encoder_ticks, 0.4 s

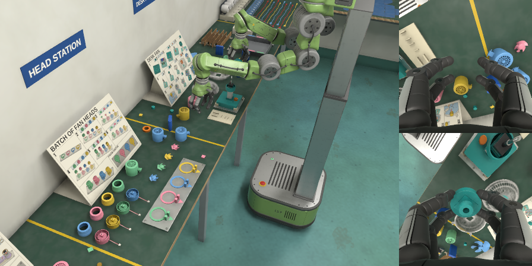R joints -26 -15 64 69 107 163 89, 434 -26 206, -1 -1 -100, 72 69 -1, 34, tips 19 -24 146, 18 26 146, -18 26 146, -18 -24 146. L joints 26 -8 67 44 135 127 -5, 482 397 148, 0 0 -100, 39 92 1, 39, tips 19 28 146, 18 -28 146, -18 -28 146, -18 28 146. Torso joints 789. Base. Camera -54 1752 1197, 28 -71 -64, -92 -39 3
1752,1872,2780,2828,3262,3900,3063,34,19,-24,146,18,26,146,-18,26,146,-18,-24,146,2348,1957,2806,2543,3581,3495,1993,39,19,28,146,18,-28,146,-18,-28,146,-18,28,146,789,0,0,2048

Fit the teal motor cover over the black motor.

1624,2025,2684,2786,3242,3926,3178,19,18,4,134,18,-13,127,-18,-13,127,-18,13,127,2348,1955,2808,2544,3580,3496,1992,40,19,27,146,18,-27,146,-18,-28,146,-18,28,146,789,0,0,2048
